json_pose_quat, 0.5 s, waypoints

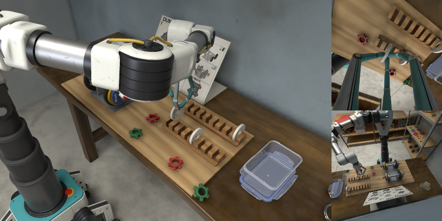R 503 -373 146, 1 0 -100, -1 -100 0, 5, tips 0 -13 199, 6 4 197, -5 4 197. Base. Camera -70 -881 797, 53 53 -66, 71 -71 0
{"arm": {"position": [0.503, -0.373, 0.146], "rotation": [0.000, 1.000, -0.004, 0.003], "gripper": 0.005, "thumb": [0.000, -0.013, 0.199], "index": [0.006, 0.004, 0.197], "middle": [-0.005, 0.004, 0.197]}, "base": [0.000, 0.000, 0.000]}

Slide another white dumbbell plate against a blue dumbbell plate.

{"arm": {"position": [0.493, -0.287, 0.238], "rotation": [-0.002, 1.000, -0.001, 0.001], "gripper": 0.000, "thumb": [0.000, 0.002, 0.194], "index": [-0.005, -0.004, 0.192], "middle": [0.006, -0.004, 0.192]}}
